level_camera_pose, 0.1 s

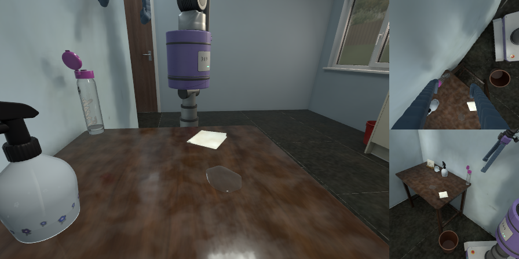R -250 -165 778, -6 91 -40, 80 29 53, 118. Camera 983, 0 37 93, 100 0 0
R438459445494591460580529553118

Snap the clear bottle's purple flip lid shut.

R436461438492591459573534559118
